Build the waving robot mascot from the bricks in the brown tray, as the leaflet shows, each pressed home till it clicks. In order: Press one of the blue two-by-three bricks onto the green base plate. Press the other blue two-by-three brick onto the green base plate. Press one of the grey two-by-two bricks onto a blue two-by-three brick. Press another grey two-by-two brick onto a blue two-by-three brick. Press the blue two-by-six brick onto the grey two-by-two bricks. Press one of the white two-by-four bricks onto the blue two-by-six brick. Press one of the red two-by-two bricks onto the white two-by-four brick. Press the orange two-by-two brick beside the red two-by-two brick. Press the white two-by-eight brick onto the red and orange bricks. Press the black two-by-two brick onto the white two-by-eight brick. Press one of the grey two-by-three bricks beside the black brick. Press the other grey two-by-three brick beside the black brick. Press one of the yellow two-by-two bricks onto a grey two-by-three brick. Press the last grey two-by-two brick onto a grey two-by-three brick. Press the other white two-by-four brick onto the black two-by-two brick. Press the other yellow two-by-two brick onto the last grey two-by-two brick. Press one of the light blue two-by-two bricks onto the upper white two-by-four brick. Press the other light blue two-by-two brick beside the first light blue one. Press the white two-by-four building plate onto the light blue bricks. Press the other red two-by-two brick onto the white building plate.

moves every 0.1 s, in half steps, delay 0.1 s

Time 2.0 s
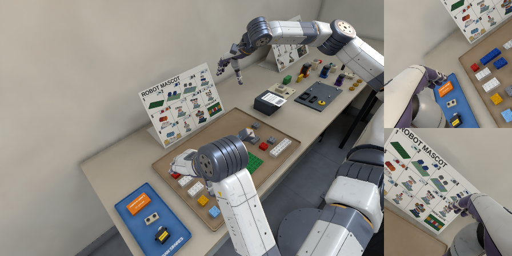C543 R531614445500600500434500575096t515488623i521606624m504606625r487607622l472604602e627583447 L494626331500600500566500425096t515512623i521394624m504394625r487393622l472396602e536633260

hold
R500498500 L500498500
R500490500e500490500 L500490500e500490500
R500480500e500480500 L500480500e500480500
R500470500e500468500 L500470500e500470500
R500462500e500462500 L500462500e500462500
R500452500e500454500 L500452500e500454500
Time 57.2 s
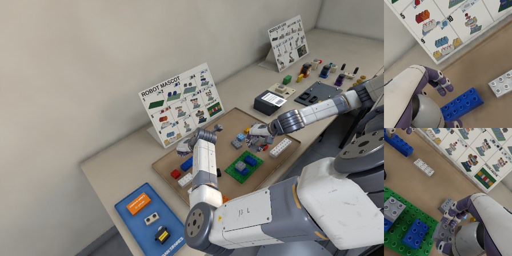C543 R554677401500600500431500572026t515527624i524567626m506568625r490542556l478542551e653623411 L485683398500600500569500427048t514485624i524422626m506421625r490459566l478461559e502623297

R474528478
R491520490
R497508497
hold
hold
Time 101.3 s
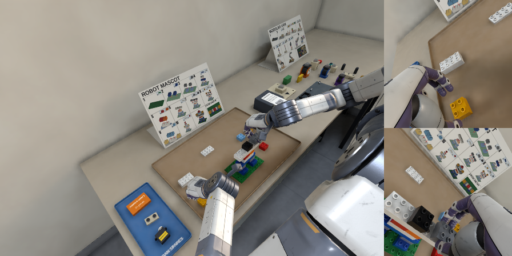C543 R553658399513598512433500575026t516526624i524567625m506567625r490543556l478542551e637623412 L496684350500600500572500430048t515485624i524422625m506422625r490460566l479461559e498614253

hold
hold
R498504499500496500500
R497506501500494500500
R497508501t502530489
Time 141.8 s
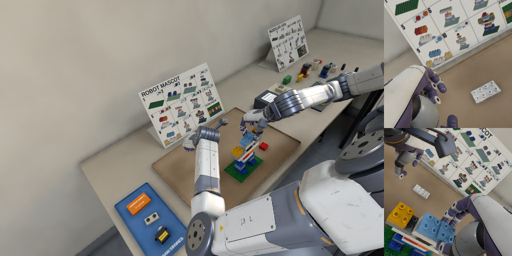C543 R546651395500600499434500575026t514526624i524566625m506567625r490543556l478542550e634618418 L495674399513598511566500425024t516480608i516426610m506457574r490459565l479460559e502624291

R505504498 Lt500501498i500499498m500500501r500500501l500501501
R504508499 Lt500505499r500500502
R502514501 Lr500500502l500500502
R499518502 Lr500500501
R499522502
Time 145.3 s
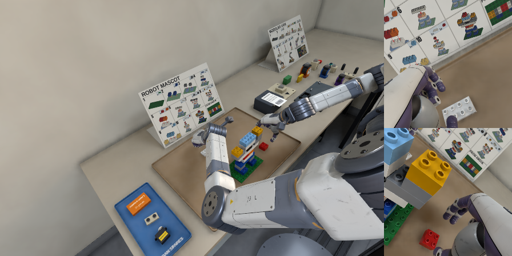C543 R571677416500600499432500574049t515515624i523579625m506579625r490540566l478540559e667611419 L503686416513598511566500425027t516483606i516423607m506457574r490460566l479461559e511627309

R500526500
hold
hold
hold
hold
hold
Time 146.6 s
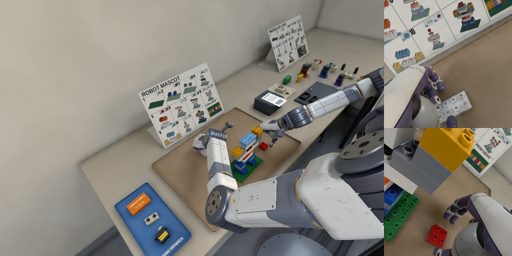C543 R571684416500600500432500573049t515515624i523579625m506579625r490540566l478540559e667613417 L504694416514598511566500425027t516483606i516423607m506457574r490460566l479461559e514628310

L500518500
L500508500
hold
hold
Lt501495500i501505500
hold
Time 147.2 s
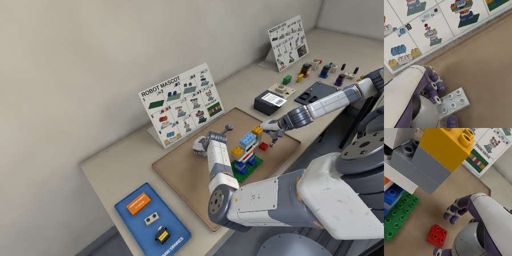C543 R571684416500600500432500573049t515515624i523579625m506579625r490540566l478540559e667613417 L504697416513598511566500425027t516482606i516423607m506457574r490460566l479461559e515628311

hold
L500504500i500505500
Lt500498500i500505500
hold
Lt499503500i500505500
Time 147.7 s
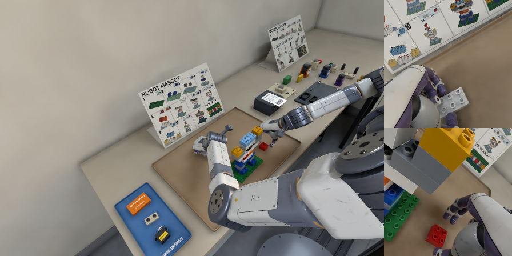C543 R571684416500600500432500573049t515515624i523579625m506579625r490540566l478540559e667613417 L504697416513598511566500425019t517478606i517431607m506457574r490460566l479461559e515628311

Li500505500
hold
Lt500497500i500501499
Lt501492499i501504498m500500498r500500497l500500498
Lt501487498i501508496m500500497
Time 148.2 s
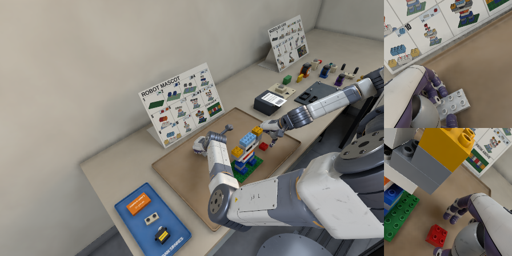C543 R571684416500600500432500573049t515515624i523579625m506579625r490540566l478540559e667613417 L504697416513598511566500425019t516480606i518436608m506457574r490460566l479461559e515628311

Lt501489497i502510495m500500497r500500497l501500497
L498496499t500488497i502513495m500500497r500500497l501499497
L500488500m500500497r500500497
L503466497t500491496i502511495m500500497r500500497l500500498
L513440492t500494497i502508497m500500497r500500497l500500498e481496481
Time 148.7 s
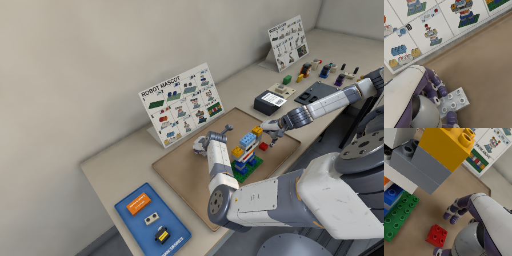C543 R571684416500600500432500573049t515515624i523579625m506579625r490540566l478540559e667613417 L504696416513598511566500425015t517476608i517434608m506457570r490460562l479460555e515628311

L528410482t500496497i501507497m500500497l500500498e477496469
L543388473500498500500t499495497m500500497r500499497l500499498e478498467
L556380467t499494497i501509496m500500497l500499498e483500469
L566382462t500493496i502510495r500499498e489500477
L574390458498498499500t500492496i502511495m500499498r500499499l500499499e496502486
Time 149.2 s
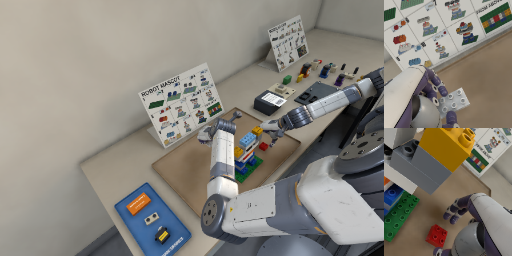C543 R571684416500600500432500573049t515515624i523579625m506579625r490540566l478540559e667613417 L512674411513598512567501426015t517476607i517434608m506457565r490459558l478459552e510628303

L580394454t500490495i502512494r500499499l500499499e502502494
L586400448t500489495i503513493m500499499
L591414447m500499499r499499499
L591444447498500499500r499499499
L583478451498498499500i501513494
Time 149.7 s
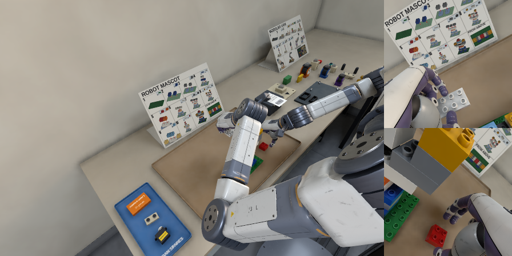C543 R571684416500600500432500573049t515515624i523579625m506579625r490540566l478540559e667613417 L531649399513598512568501426016t518476607i519434608m506455563r490458556l478458551e512629301

L559510466
L529528483
L508526494t499491496i502511495r500499500
Lt499495497i502508497
Lt498496497i501507497
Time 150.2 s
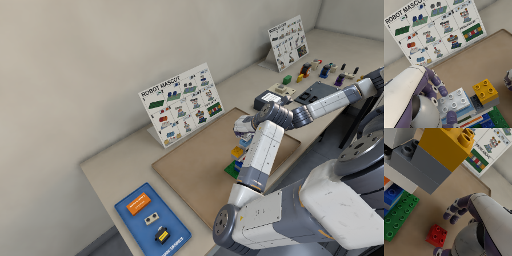C543 R571684416500600500432500573049t515515624i523579625m506579625r490540566l478540559e667613417 L543649391513598512568500427016t518476607i517434608m506455563r490457556l478458551e517633299

Lt499496497
hold
L499500502503498497500
L500500500507496492500e496502486
L500502500510494491500
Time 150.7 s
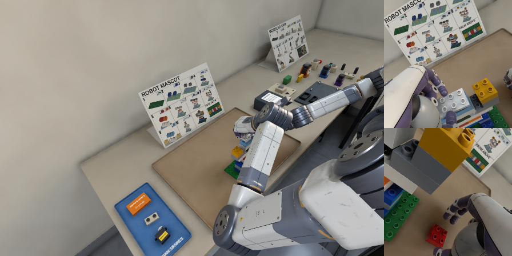C543 R571684416500600500432500573049t515515624i523579625m506579625r490540566l478540559e667613417 L543650392513598512568500427016t517475607i517433609m506455563r490457556l478458551e517633299

L501504498
L498508499
L496508499
L497508501
L498504506
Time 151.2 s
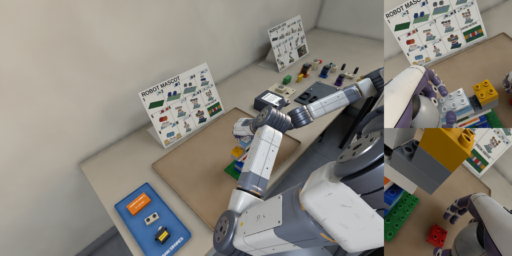C543 R571684416500600500432500573049t515515624i523579625m506579625r490540566l478540559e667613417 L543651392517597517570500429016t517475607i517433609m506455563r490457556l478458551e517634296

L501502504
L503502499t500495497i502509496
L502502494t500496498i502508497
L498502495t499497498
L496502499t499495497i501509496
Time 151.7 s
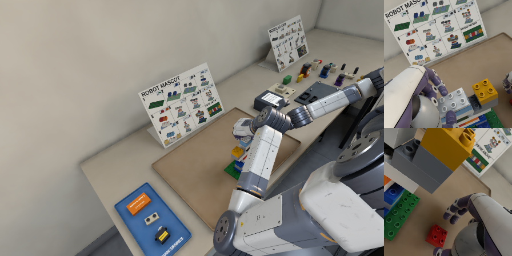C543 R571684416500600500432500573049t515515624i523579625m506579625r490540566l478540559e667613417 L543651392517597517570500429016t517475607i518433609m506455563r490457556l478458551e517634295

L496502505t499494497i501510496
L498502506t499493496i501511495
L499502502t500492496i502512495
L501504498t500490496i502513494
Lt500490495i503514493
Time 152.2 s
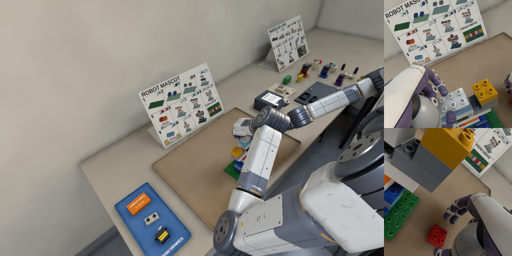C543 R571684416500600500432500573049t515515624i523579625m506579625r490540566l478540559e667613417 L543651392517597517570500429016t517475607i517433608m506455563r490457556l478458551e517634296

Li502514494
Li502513494
hold
Lt500492497i502510496
L500502500t500497499i501504499
L500500500t500501500i500499500
L502500501t499504500i499497500
L502498501t499506501i499495500
L502492501t499506500i499493499m500501505r500502503l500502504
L500486500t500502499i499495499m500501506r500501503l500501503
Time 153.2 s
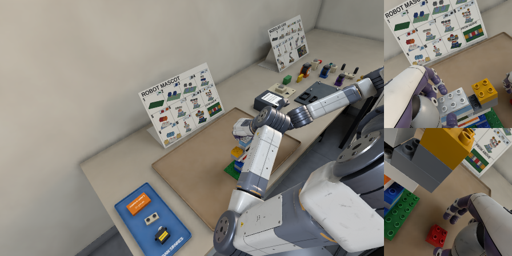C543 R571684416500600500432500573049t515515624i523579625m506579625r490540566l478540559e667613417 L543651392517597517570500429022t517480607i517429609m506455563r490457556l478458551e517634296

L497484501t500499499i499498499m500500506r500502506l501502506
L494488504m500500506l501500503
L496492505i500501500m500500505l500500503
Lm500501504r500500502l500500502
Lr500500502
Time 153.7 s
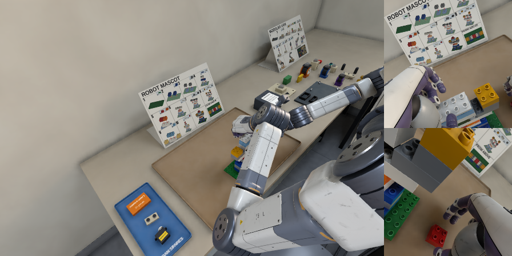C543 R571684416500600500432500573049t515515624i523579625m506579625r490540566l478540559e667613417 L542648392517597517570500429023t516480606i516426608m506456572r490459563l478460557e517633297

Lm500500501r500500502
Lm500500501r500500502l501500501
Lt501495500i501505500l501501501
hold
Li501505500
Lt500498500i500505500
Lt500499500i500505500
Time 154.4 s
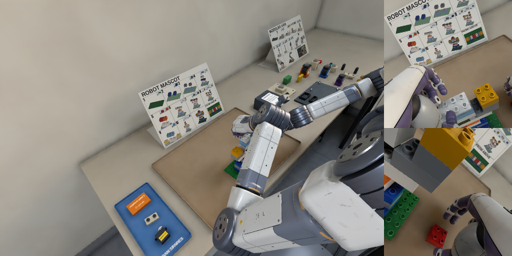C543 R571684416500600500432500573049t515515624i523579625m506579625r490540566l478540559e667613417 L543648392517597517570500429016t517475606i517431608m506457574r490459565l479461559e517633297

Lt499503500i500505500
Li501505500
Li501505500
Lt500502500i501505500
Li500505500
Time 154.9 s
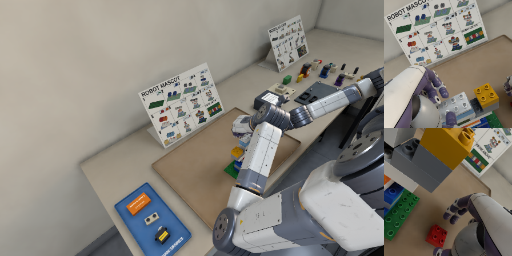C543 R571684416500600500432500573049t515515624i523579625m506579625r490540566l478540559e667613417 L543648392517597517570500429014t516477606i518438608m506457574r490459565l479461559e517633297

Li500505500
Li500505500
Li501505500
Li500503500
Lt500496499i500502498m500500499
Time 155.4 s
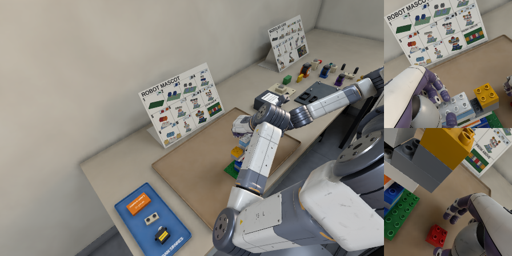C543 R571684416500600500432500573049t515515624i523579625m506579625r490540566l478540559e667613417 L543648392517597517570500429012t517478606i519445608m506457574r490459565l479461559e517633297

Lt500495500i500503499m500499500
Lt501495500
Lt501496501m500500501
Lt501495500
Lt500495500
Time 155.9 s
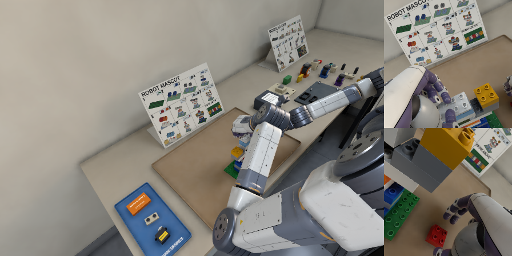C543 R571684416500600500432500573049t515515624i523579625m506579625r490540566l478540559e667613417 L543648392517597517570500429005t517472606i519449607m506456574r490459565l479461559e517633297

Lt500495499
Lt500495500
Lt500495500
Lt500495500
L500502500t500495500
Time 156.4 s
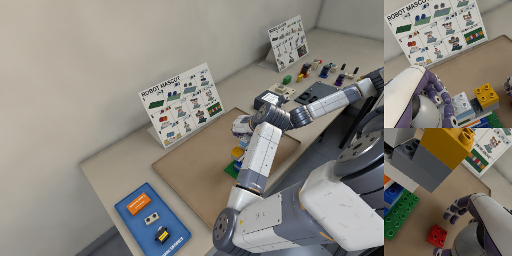C543 R571684416500600500432500573049t515515624i523579625m506579625r490540566l478540559e667613417 L543648392517597517570500429000t518465606i519449607m506457574r490459565l479461559e517633297

L500508500t500495500
L501516498t500495500
L501522498t500499499
L501528498t500497497i501504498m500500498r500500499l500499499
L499536497t501494496i502508497m500500497r500500497l500500497
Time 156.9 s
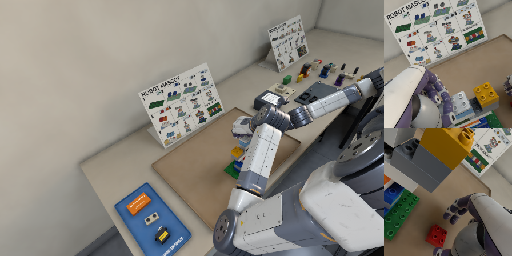C543 R571684416500600500432500573049t515515624i523579625m506579625r490540566l478540559e667613417 L543649392517597518570501429000t518460607i519448607m506457574r490459565l479461559e517634296

L499536497t501491496i502509496m500500497l501500497
L501530498m500500497r500500497l501500497
L503530499t499492497m500500497r500500497l501499498
Lm500500497l500499498e496500494
Lm500500497r500500497l500500498
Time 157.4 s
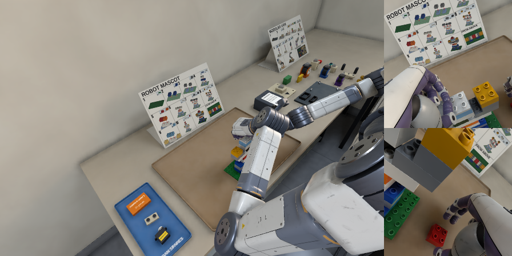C543 R572684416500600500432500573049t515515624i523579625m506579625r490540566l478540559e667613417 L542651393517597519570502429000t518460604i520450605m506457570r490459562l479461555e518634295

R497500503 Lm500500497l500500498
R497504503t500506500i500494500m500495500 L501528496
R499528504t500512500i500488500m500489500 L501514496t500499501i500499501m500500501r500500501l500500501
R499550502t500512500i500488500m500489500 L498496495t497513503i498484503m500501503r500500503
R500544500500498500500t500511500i500488500m500489500 L484482490t497521503i496476502m500500507r500500504l500501505
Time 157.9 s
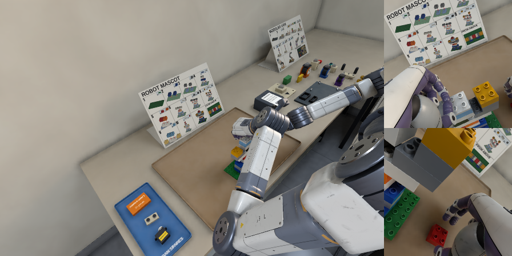C543 R571686416500600500432500573039t515520624i523573625m506574625r490540566l478540559e667614417 L543651392517597519570501429000t518460604i520449605m507456567r490460559l479460553e517633296

R499522497t500508500i500495500m500496500 L464472483496502501500t497524502i497477501
Rt501509498i500496499m500497499r500500499l501500499 L433472468494502504500t498516501i498485500m500499504r500500502l500500504
R501504498t502521493i499492497m500493497r500500497l501500498 L407478457494502506500t500507500r500500502
Rt504530489i498486495m500488495l501500497 L392490451493502508500r500500502e435462437
Rt503528490m500487495r500500497 L390500451493504508500r500500502l501500501e437456431
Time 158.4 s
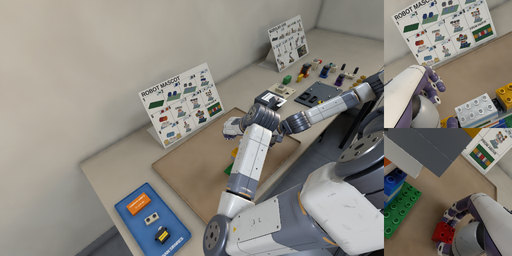C543 R571691416500600500431500573027t515525625i524567626m506568625r490540565l479540558e666616415 L531646386515598514570500428030t515485608i516423608m507456574r490460564l478461559e510630291

Rt504530489i498483495m499485494r500500497l500500498 L391510449492504510500r500500502e445456428
R500498500r500500497l500500498 L393516449492502510500e456458427
R501478498r500500497l500500498 L395522450493502508500
R500452500 L394528452493502508500
R496416499m500486495r500501497l500501498e506468525 L396534451493502508500
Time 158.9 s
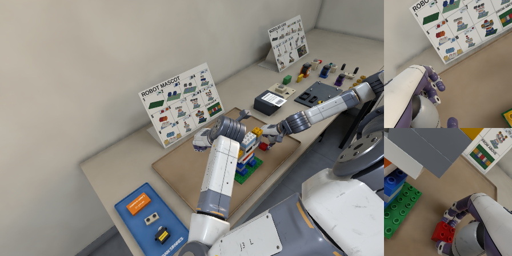C543 R571690416500600500431500572026t515526624i524567626m506567625r490540561l479540555e666615415 L503648374508599507568500426031t516485607i516422608m507456574r490460566l479461560e496619273

R495390496 L400540452493502508500
R492376493 L410542455493502508500
R487376489r499501498l500501498 L424542463493502508500
R479380482e471478528 L447536475
R471382475 L465530485
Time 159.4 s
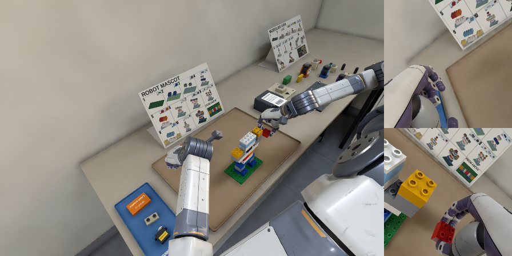C543 R570664415499600500431500573026t515526624i524567626m506567625r490541558l479541553e667608421 L480657363501600501566500425031t516485607i516422608m507456574r490460566l479461560e492611260

R458390464r500502499 L483518494
R445404453 L494506498
R426430438501498498500
R417458428e362530488
R417490428e375530477
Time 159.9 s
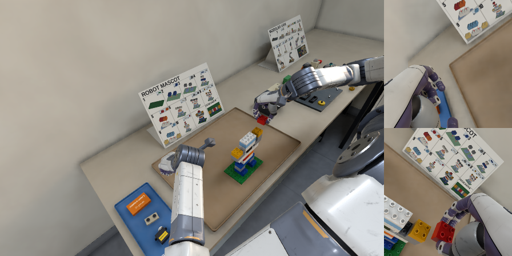C543 R558639405500600500431500572026t515526624i524567626m506567625r490543556l478541551e648609426 L475661361500600500566500425031t516485607i516422608m507456574r490460566l479461560e492610259

R428514439e404526471
R451530457
R474530476
R490522492
hold
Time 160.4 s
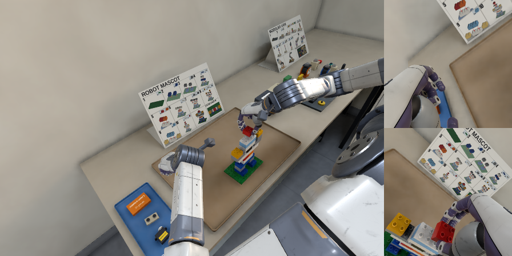C543 R543641392501600500431500572026t515526624i524567626m506567625r490543556l478541551e627615420 L475661361500600500566500425031t516485607i516422608m507456574r490460566l479461560e492610259

hold
hold
R501500492501502503500
R503500486501504503500
R502502488501504503500
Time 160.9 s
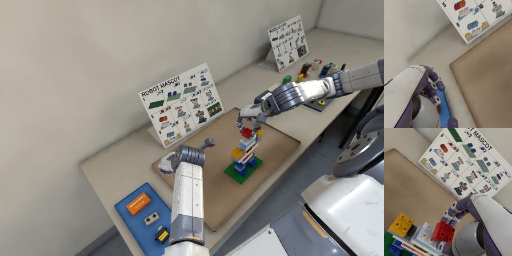C543 R543643392500600500431500572026t515526624i524567626m506567625r490543556l478541551e627616419 L475661361500600500566500425031t516485607i516422608m507456574r490460566l479461560e492610259

R501504496
R502508501
R504510501
R503506497
R500502494
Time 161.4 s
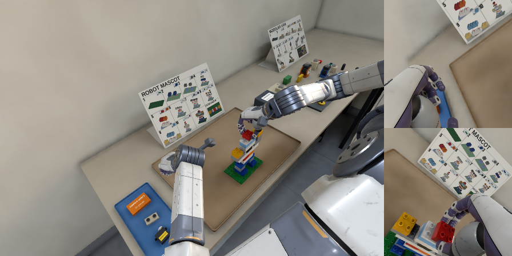C543 R543644390499600501432498574026t515526624i524567626m506567625r490543556l478541551e627617418 L475661361500600500566500425031t516485607i516422608m507456574r490460566l479461560e492610259

R497502497
R496502505
R500500506
R504500506
R504500499
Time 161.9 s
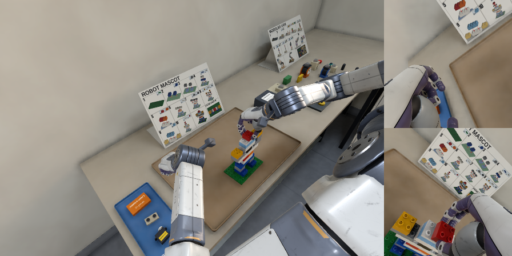C543 R543644390499600501432498574026t515526624i524567626m506567625r490543556l478541551e627617418 L475661361500600500566500425031t516485607i516422608m507456574r490460566l479461560e492610259

R502500494
R499506496
R498512499
R497516503
R499518502
